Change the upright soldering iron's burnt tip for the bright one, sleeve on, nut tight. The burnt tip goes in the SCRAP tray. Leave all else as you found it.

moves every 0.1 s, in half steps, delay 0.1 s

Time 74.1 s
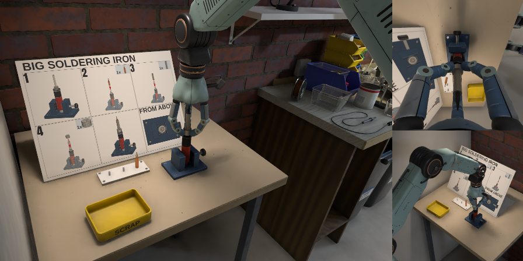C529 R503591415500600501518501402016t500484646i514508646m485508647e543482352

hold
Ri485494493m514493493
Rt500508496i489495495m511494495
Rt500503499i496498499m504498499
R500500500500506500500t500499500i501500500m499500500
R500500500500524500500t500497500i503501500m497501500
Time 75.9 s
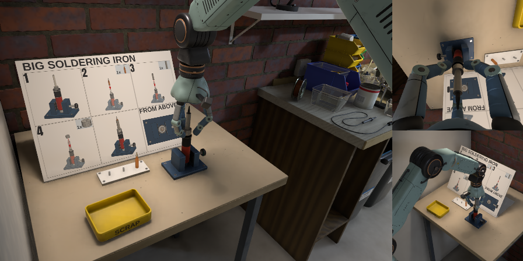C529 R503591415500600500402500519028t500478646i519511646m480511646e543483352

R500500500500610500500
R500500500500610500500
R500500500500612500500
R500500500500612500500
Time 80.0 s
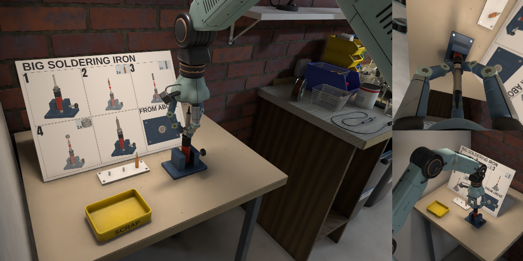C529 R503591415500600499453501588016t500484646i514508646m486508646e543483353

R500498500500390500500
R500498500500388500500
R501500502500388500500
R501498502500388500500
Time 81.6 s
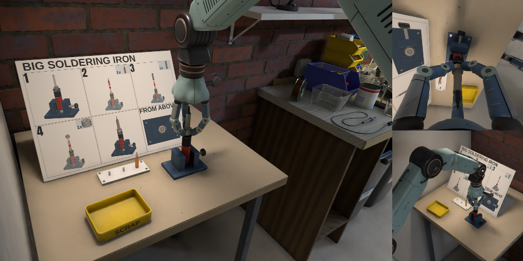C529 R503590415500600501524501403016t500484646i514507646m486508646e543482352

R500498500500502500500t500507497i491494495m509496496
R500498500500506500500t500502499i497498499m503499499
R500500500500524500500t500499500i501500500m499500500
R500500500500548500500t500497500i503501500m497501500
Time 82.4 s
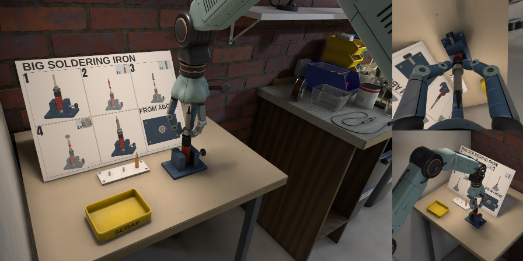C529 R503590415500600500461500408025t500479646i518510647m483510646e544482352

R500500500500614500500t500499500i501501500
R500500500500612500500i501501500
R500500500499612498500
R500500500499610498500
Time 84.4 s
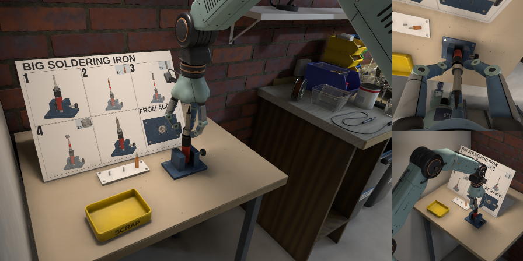C529 R503590415499600500600501504028t500478646i519511646m481511646e544482352

R500500500500610497500
R500500500500602497500
R500500500500564500500
R500500500500524500500
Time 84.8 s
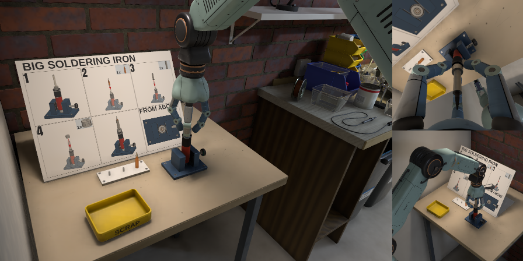C529 R503590415500600500581500442028t500478646i519511646m481511646e543482352

hold
R500500500500500500500
Rt500504500i496498500m504498500
R500500500500498500500
R500500500500494500500t500504500i496498500m504498500
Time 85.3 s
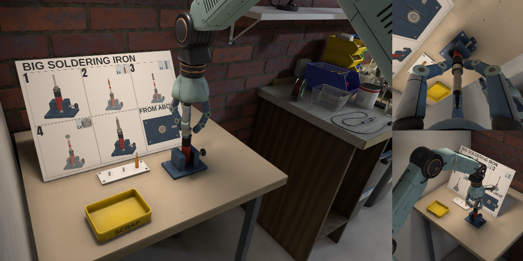C529 R503590415500600500579500438025t500480646i518510647m482510646e544482352

R500500500500490500500t500504500i496498500m504498500
R500500500500486500500t500504500i496498500m502499500
R500500500500478500500t500499500i496497500m499500500
R500500500500464500500t500503499i496498498m505498498
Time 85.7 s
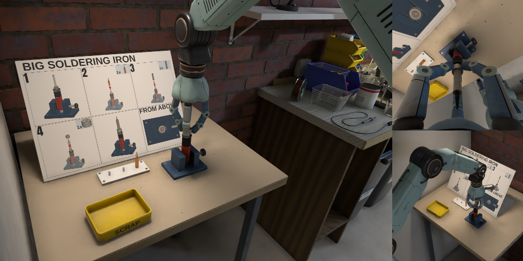C529 R503590415500600500583500444019t500483647i515509647m484509647e544482352

R500500500500432500500t500507497i492495495m510495495
R500500500500404500500t500508496i491494494m512494494
R500500500498390501500t500508496
R500500500498388501500t500509496i490493494m512494494
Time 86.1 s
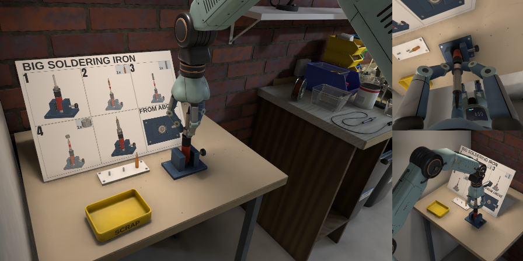C529 R503590415500600500599500488017t500483646i513508646m485508646e544482352

R500498500501390502500t500510495i489492493m513493493
R500498500501388502500i488492493m514493493
R500498500500388500500
R500498500498388501500
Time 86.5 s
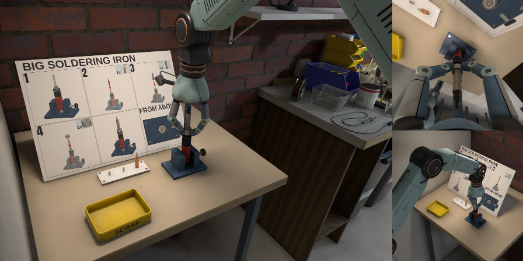C529 R503590415499600500576500565016t500484646i514508646m486508646e544482352

R500498500498388501500m513493493
R502498499500388500500
R500498500500388500500
R500498500500388500500
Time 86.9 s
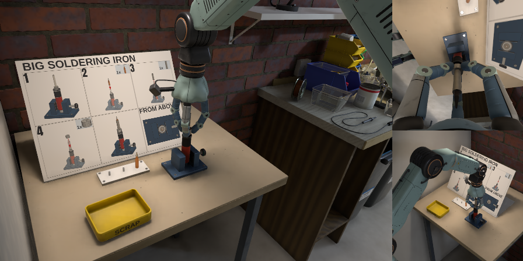C529 R503590415500600500504500600016t500484646i514508646m486508646e544483352

R502498499500388500500
R502498499500386500500
R500498500498388501500
R500498500498388501500
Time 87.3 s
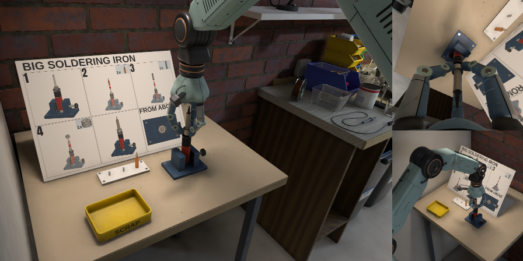C529 R503590415500600500428500569016t500484646i514508646m486508646e543482352

R501498502500390500500
R501498502500390500500
R500498500500388500500
R500498500500388500500
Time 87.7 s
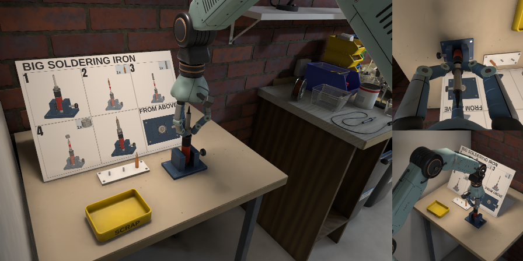C529 R503590415501600500400501493016t500484646i514508646m486508646e543483352

R500498500500388500500
R501498502498388501500
R501498502498388501500
R500500500501390502500
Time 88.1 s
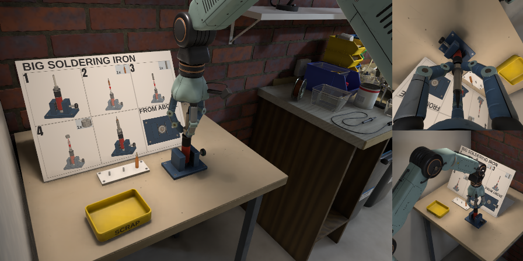C529 R503590415500600500446500416016t500484646i514508646m486508646e543483352

R500498500501386502500
R500498500500394500500i487493493m512491493
R500500500500436500500
R500498500500476500500
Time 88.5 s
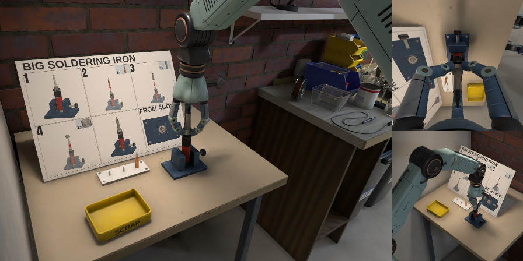C529 R503590415500600500514500401016t500484646i514508646m486508646e543482352

hold
hold
hold
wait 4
R500498500500502500500t500505498i494496497m507496497
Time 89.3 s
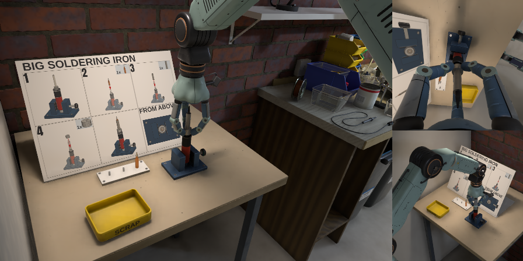C529 R503590415500600500524500403016t500484646i514508646m486507646e544482352

R500498500500506500500t500501500i499500500m501500500
R500498500500524500500t500498500i502501500m498501500
R500498500500546500500t500496500i503502500m496502500
R500500500500574500500
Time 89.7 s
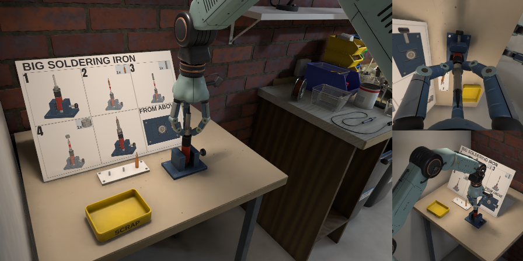C529 R503590415500600500512500401020t500482646i515509647m484509647e544482352

R500500500500598500500
R500500500500610500500t500499500i502501500
R500500500502612499500t500499500i502501500m499501500
R500500500500612497500t500499500i502501500
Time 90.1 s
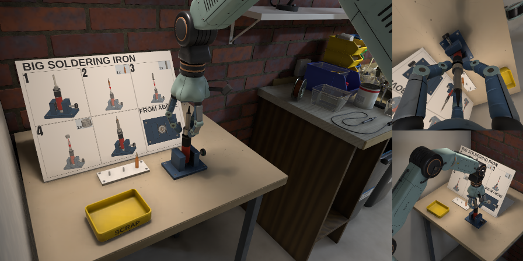C529 R503590415500600500443500418026t500479646i518511646m481510647e544482352

R500500500499612498500t500499500
R500500500500610500500
R500500500500612500500
R500500500500612500500
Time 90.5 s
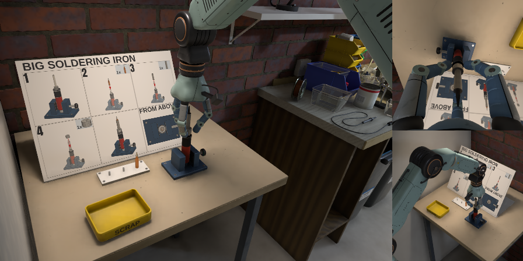C529 R503590415501600500400501498028t500478646i519511646m481511647e543482352

R500500500500610500500
R500500500500612500500
R501500502502612499500
R501500502502612499500
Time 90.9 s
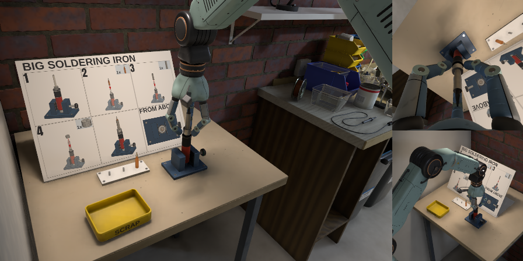C529 R503590415500600500431500572028t500478646i519511646m481511647e544482352

R500500500500612500500
R500500500500610500500
R500500500500612500500
R500500500500610500500
